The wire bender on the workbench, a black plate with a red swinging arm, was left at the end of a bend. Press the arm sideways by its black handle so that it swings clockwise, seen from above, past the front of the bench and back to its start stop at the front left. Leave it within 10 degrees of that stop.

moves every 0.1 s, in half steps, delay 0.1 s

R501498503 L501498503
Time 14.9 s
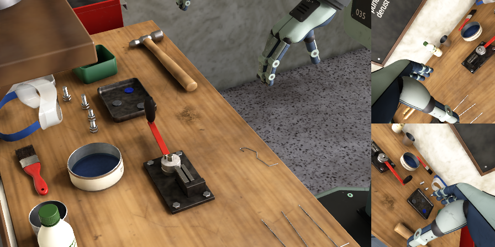C537 R505626525500600500408500460081t513490603i518589604m503590605r489590602e549570598 L538617436501600500592499540081t513510603i518411604m503411605r489410602e626575439

L495504509
L483510520
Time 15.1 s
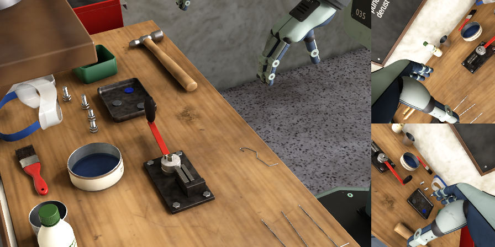C537 R505626525500600500408500460081t513490603i518589604m503590605r489590602e549570598 L537617436501600500592499540081t513510603i518411604m503411605r489410602e625575440

L463522538500502500500
R501500503 L444532558500506500500
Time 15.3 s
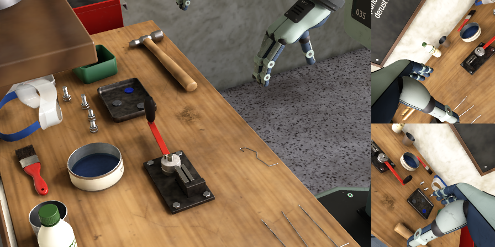C537 R505626525500600500408500460081t513490603i518589604m503590605r489590602e549570598 L535619439501600500592499540081t513510603i518411604m503411605r489410602e624574440

L432540569500510500500
L426542573499512502500
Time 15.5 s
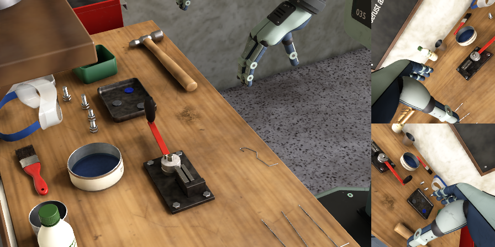C537 R505626525500600500408500460081t513490603i518589604m503590605r489590602e549570598 L528623445501600500593499537081t513510603i518411604m503411605r489410602e618574442

L427544571499516502500
L427544571499520502500
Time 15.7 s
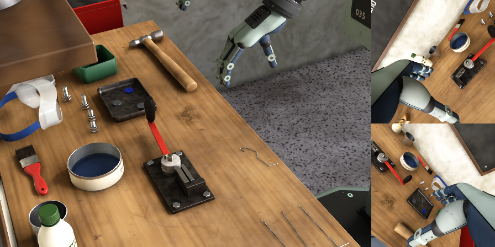C537 R505626525501600500408500460081t513490603i518589604m503590605r489590602e549570598 L520627453501600500594499533081t513510603i518411604m503411605r489410602e611574445

L428546569500522500500
L426546569500522500500
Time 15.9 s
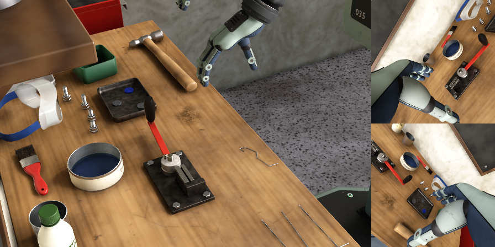C537 R505626525500600500408500460081t513490603i518589604m503590605r489590602e549570598 L514631458501600500596499528081t513510603i518411604m503411605r489410602e604576449

L426544569499520502500e425536537
L426544569501520503500
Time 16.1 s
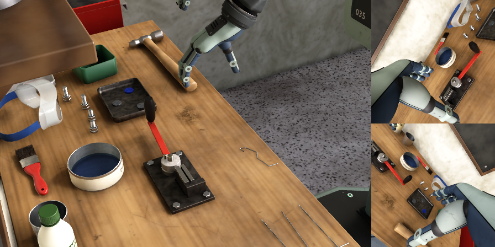C537 R505626525500600500408500460081t513490603i518589604m503590605r489590602e549570598 L504637467501600500598499518081t513510603i518411604m503411605r489410602e596578453

L428544567501520503500
L428544567499518502500
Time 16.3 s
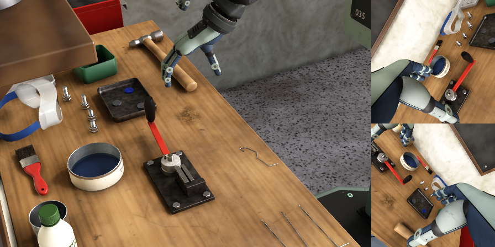C537 R505626525501600500408500460081t513490603i518589604m503590605r489590602e549570598 L496642474501600500599499511081t513510603i518411604m503411605r489410602e588582457

L433546565499514502500
L442550557499510502500
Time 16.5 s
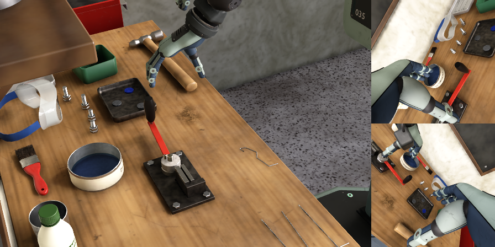C537 R505626525500600500408500460081t513490603i518589604m503590605r489590602e549570598 L488647481501600500600499504081t513510603i518411604m503411605r489410602e581586463

L454554544499508502500
L466558533
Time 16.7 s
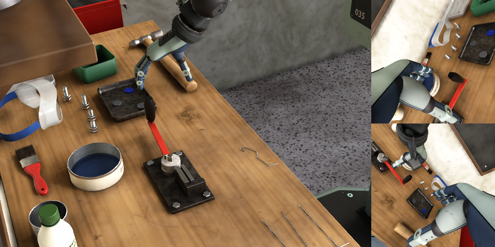C537 R505626526501600500408500460081t513490603i518589604m503590605r489590602e549570598 L482653487500600500600500501081t513510603i518411604m503411605r489410602e575591470

L481560521
L493558510
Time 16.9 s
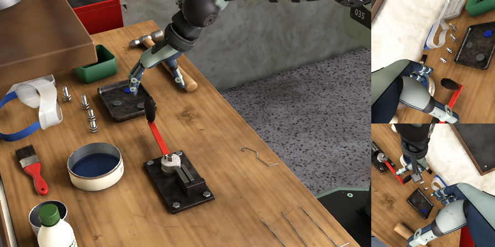C537 R505626526501600500408500460081t513490603i518589604m503590605r489590602e549570598 L479659491500600499600500500081t513510603i518411604m503411605r489410602e571596474

L499552502
L503544499
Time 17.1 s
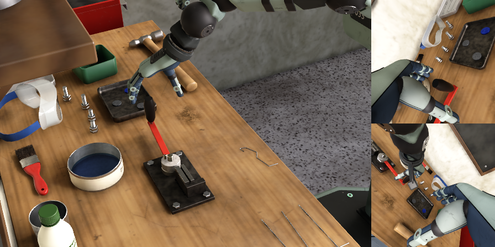C537 R505626526501600500408500460081t513490603i518589604m503590605r489590602e549570598 L478664491500600499600500500081t513510603i518411604m503411605r489410602e569600475

L503528499
hold
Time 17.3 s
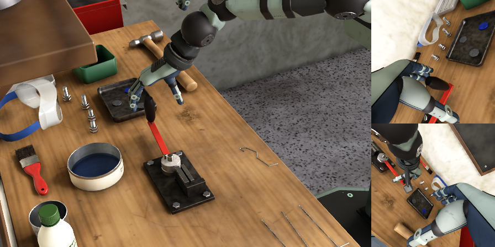C537 R505626525501600500408500460081t513490603i518589604m503590605r489590602e549570598 L478670491500600499600500500081t513510603i518411604m503411605r489410602e568602474

hold
L504498499
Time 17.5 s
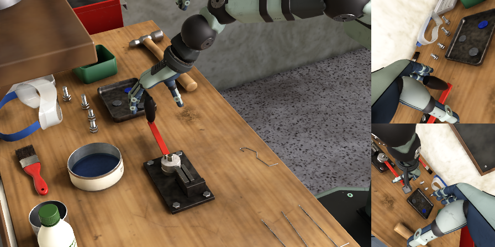C537 R505626525501600500408500460081t513490603i518589604m503590605r489590602e549570598 L478671491500600499600500500081t513510603i518411604m503411605r489410602e568603474

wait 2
L504498499
L507498498
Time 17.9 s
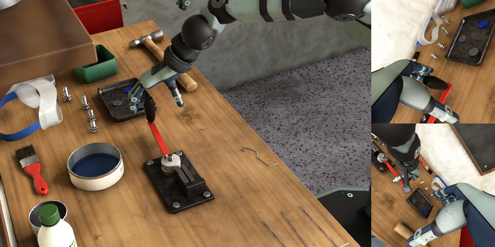C537 R505626525501600500408500460081t513490603i518589604m503590605r489590602e549570598 L478671491500600500600500500081t513510603i518411604m503411605r489410602e568603474

hold
hold
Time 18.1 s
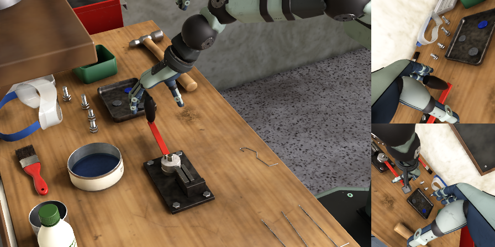C537 R505626525501600500408500460081t513490603i518589604m503590605r489590602e549570598 L478671491500600500600500500081t513510603i518411604m503411605r489410602e568603474

L504498499
L514498502
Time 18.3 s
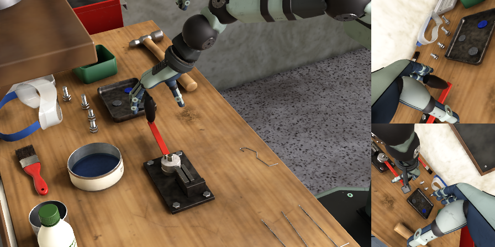C537 R505626525501600500408500460081t513490603i518589604m503590605r489590602e549570598 L478671491500600500600500500081t513510603i518411604m503411605r489410602e568603473

L525498506500502500500
L537498508498508499500
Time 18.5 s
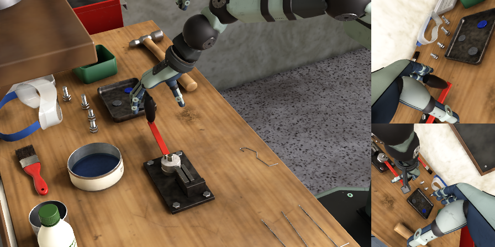C537 R505626525501600500408500460081t513490603i518589604m503590605r489590602e549570598 L479671491500600500600500500081t513510603i518411604m503411605r489410602e569602473

L546498506496516501500e518484464
L558500504494526500500
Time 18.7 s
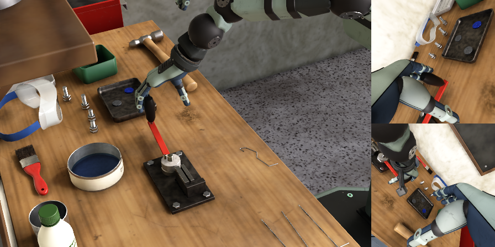C537 R505626525501600500408500460081t513490603i518589604m503590605r489590602e549570598 L482670492500600499600500497081t513510603i518411604m503410605r489410602e570600470

L568500498491532501500
L572500491489534503500
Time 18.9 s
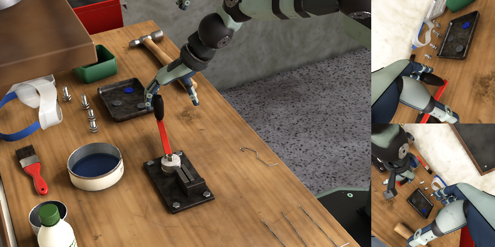C537 R505626526501600500408500460081t513490603i518589604m503590605r489590602e549570598 L486671493499600497600500491081t513510603i518411604m503410605r489410602e573598465

L574500486489534503500
L572500479489536503500
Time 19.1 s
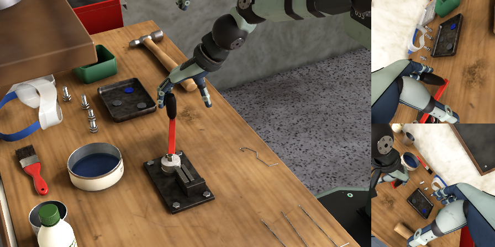C537 R505626525501600500408500460081t513490603i518589604m503590605r489590602e549570598 L493671493498600494598501479081t513510603i518411604m503410605r489410602e577594460

L570500472491536503500
L564500464491536503500
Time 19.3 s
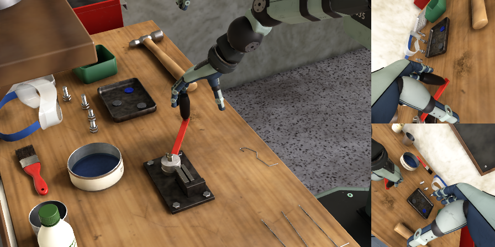C537 R505626525501600500408500460081t513490603i518589604m503590605r489590602e549570598 L503671490495599489593501464081t513510603i518411604m503410605r489410602e582592454

L561498459491536503500e552498443
L558500451490536505500
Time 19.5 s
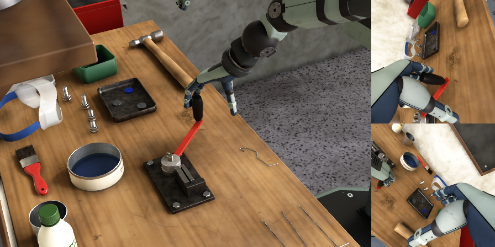C537 R505626525501600500408500460081t513490603i518589604m503590605r489590602e549570598 L508671488493599487589501455081t513510603i518411604m503410605r489410602e588590448

L553500445492534506500
L548500440492534506500
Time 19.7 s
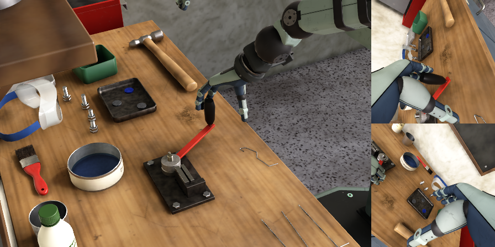C537 R505626525501600500408500460081t513490603i518589604m503590605r489590602e549570598 L514671483489598485582500443081t513510603i518411604m503410605r489410602e594590442

L543500436492536506500
L536502434491536508500
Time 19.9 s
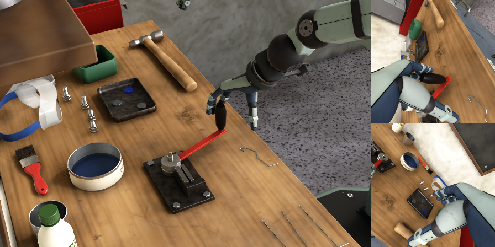C537 R505626525501600500408500460081t513490603i518589604m503590605r489590602e549570598 L520671475483597484572501431081t513510603i518411604m503410605r489410602e600591437

L529500429493534508500
L521500427493534508500
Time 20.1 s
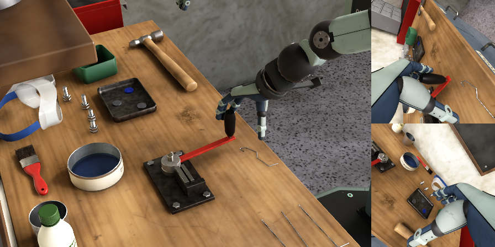C537 R505626525501600500408500460081t513490603i518589604m503590605r489590602e549570598 L524671468478596483562500422081t513510603i518411604m503410605r489410602e606592432

L515500427493536508500e526520477
L507500427495536509500e514522481
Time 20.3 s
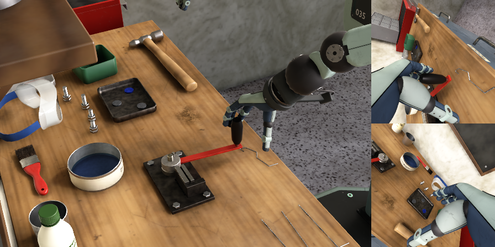C537 R505626525501600500408500460081t513490603i518589604m503590605r489590602e549570598 L526671460473595484552501414081t513510603i518411604m503410605r489410602e611593429

L500500427495534509500e504520489
L494498433495530509500
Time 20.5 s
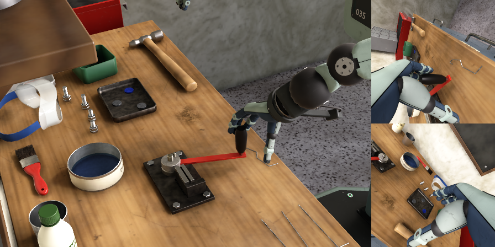C537 R505626525500600500408500460081t513490603i518589604m503590605r489590602e549569598 L526671453468594487540501408081t513510603i518411604m503410605r489410602e613596427

L490498444496526507500
L490498459498522506500
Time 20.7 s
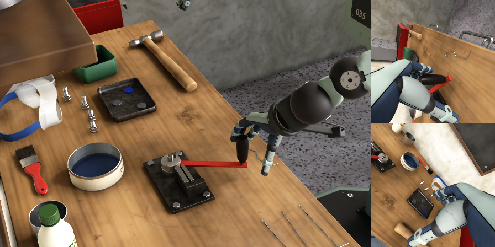C537 R505626525501600500408500460081t513490603i518589604m503590605r489590602e549570598 L525671445463592489529500404081t513510603i518411604m503410605r489410602e613597426

L491498470498516506500
L493500477499512504500
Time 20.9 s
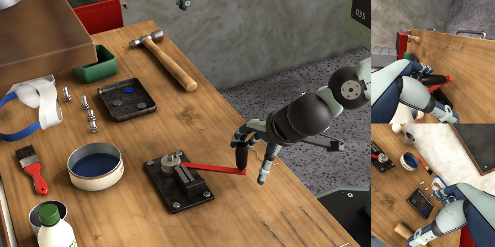C537 R505626525500600500408500460081t513490603i518589604m503590605r489590602e549570598 L524671440461592492521500402081t513510603i518411604m503410605r489410602e611598427

L493498483499510504500
L497500491
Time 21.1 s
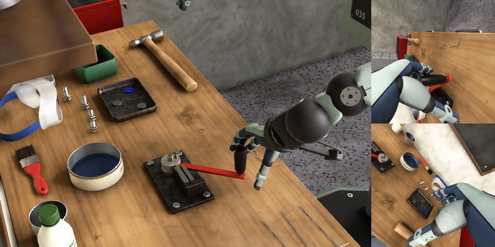C537 R505626525500600500408500460081t513490603i518589604m503590605r489590602e549570598 L523671437459591494516500401081t513510603i518411604m503410605r489410602e609599427

hold
L501498503
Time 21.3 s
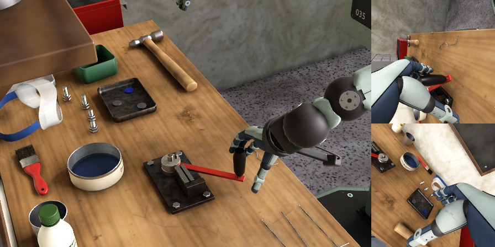C537 R505626525500600500408500460081t513490603i518589604m503590605r489590602e549570598 L522671436458590495514500401081t513510603i518411604m503410605r489410602e608600427

hold
hold
Lm500502500
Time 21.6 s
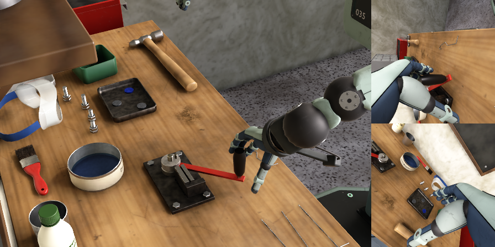C537 R505626525500600500408500460081t513490603i518589604m503590605r489590602e549570598 L522671436458590494514500401081t513510603i518411604m503410605r489410602e608600427

L501498504
hold
L501498504
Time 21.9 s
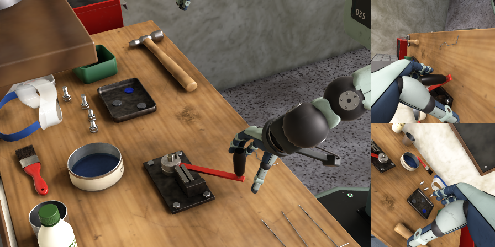C537 R505626525500600500408500460081t513490603i518589604m503590605r489590602e549570598 L522671436458590494514500401081t513510603i518411604m503410605r489410602e608600427

hold
Lm500499500
Lm500499500
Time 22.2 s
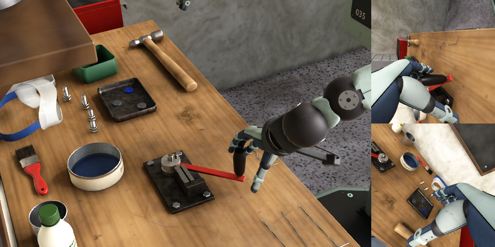C537 R505626525500600500408500460081t513490603i518589604m503590605r489590602e549570598 L522671436458590494514500401081t513510603i518411604m503411605r489410602e608600427

L501492503
L501480504
L501460511
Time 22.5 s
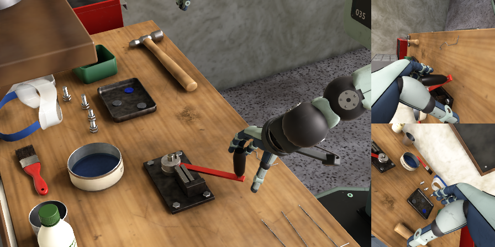C537 R505626525501600500408500460081t513490603i518589604m503590605r489590602e549570598 L522671436458590494514500401081t513510603i518411604m503410605r489410602e608600427

L501440515
L504424520
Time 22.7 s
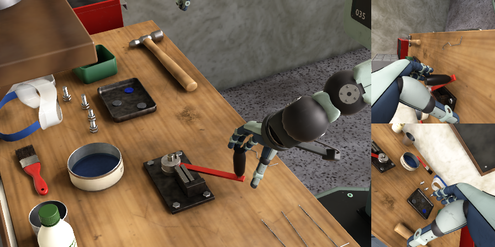C537 R505626525501600500408500460081t513490603i518589604m503590605r489590602e549570598 L522667437458590494514500401081t513510603i518411604m503410605r489410602e609598428

L508414521
L523414528
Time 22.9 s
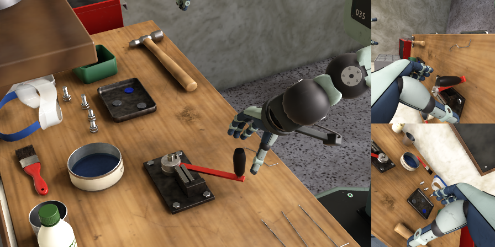C537 R505626525500600500408500460081t513490603i518589604m503590605r489590602e549570598 L522660439458590494514500401081t513510603i518411604m503410605r489410602e611594429

L545426531
L561440534
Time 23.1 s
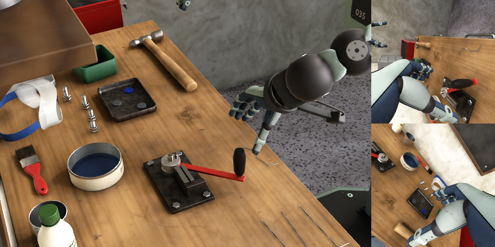C537 R505626525501600500408500460081t513490603i518589604m503590605r489590602e549570598 L524651441458590494514500401081t513510603i518411604m503410605r489410602e614590430

L566454531e560484496
L555466526
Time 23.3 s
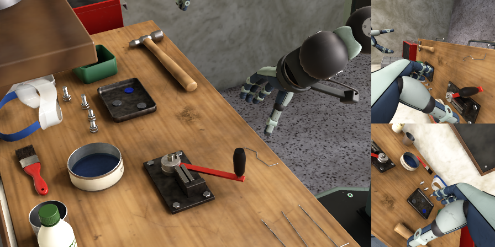C537 R505626525501600500408500460081t513490603i518589604m503590605r489590602e549570598 L530644445457590494514500401081t513510603i518411604m503410605r489410602e621586431

L538476518
L521486513501500498500
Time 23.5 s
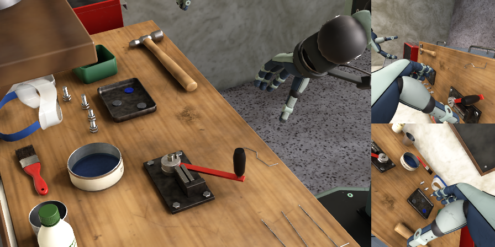C537 R506626525500600500408500460081t513490603i518589604m503590605r489590602e549570598 L536640447457590494514500401081t513510603i518411604m503410605r489410602e627585430

L510494507
hold
